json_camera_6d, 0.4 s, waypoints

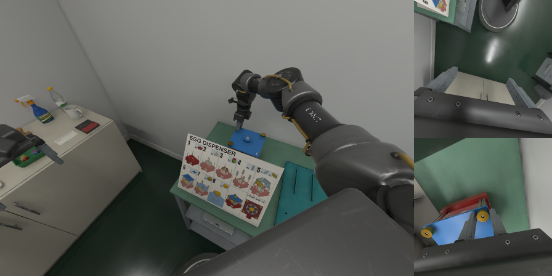R 187 -67 872, 0 69 73, 55 -61 57, 31. L -403 96 344, 0 69 73, -39 67 -63, 110. Base. Camera 755, 0 -69 -73
{"right": {"position": [0.187, -0.067, 0.872], "rotation": [-0.834, -0.403, 0.376, 0.551, -0.607, 0.572], "gripper": 0.031}, "left": {"position": [-0.403, 0.096, 0.344], "rotation": [0.922, 0.282, -0.265, -0.387, 0.670, -0.634], "gripper": 0.110}, "base": [0.000, 0.000, 0.000]}

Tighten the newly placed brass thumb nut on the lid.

{"right": {"position": [0.187, -0.068, 0.873], "rotation": [-0.969, 0.180, -0.170, -0.248, -0.707, 0.662], "gripper": 0.017}, "left": {"position": [-0.403, 0.097, 0.343], "rotation": [0.917, 0.291, -0.274, -0.399, 0.664, -0.632], "gripper": 0.110}, "base": [0.000, 0.000, 0.001]}
